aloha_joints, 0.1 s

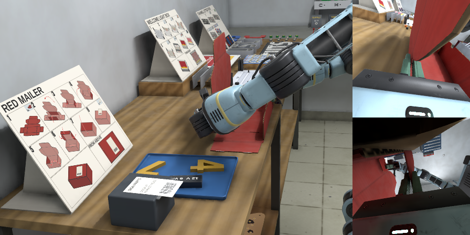R joints 19 27 -25 90 112 -69 86, 367 -86 61, -2 99 -12, -100 -2 -2, 8. L joints 69 31 -92 55 -9 59 -121, 510 96 54, 1 -98 -20, -100 -1 1, 7. Torso joints 495. Base. Camera 165 1534 541, 31 -90 -31, -95 -31 -6
[1.198, 0.541, -1.599, 0.960, -0.155, 1.036, -2.103, 0.06, 0.336, 0.473, -0.428, 1.576, 1.951, -1.197, 1.504, 0.07, 0.495, 0.000, 0.000, 0.000]

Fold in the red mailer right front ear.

[1.198, 0.539, -1.601, 0.961, -0.158, 1.033, -2.104, 0.03, 0.349, 0.473, -0.426, 1.558, 1.957, -1.207, 1.500, 0.18, 0.494, 0.000, 0.000, 0.000]
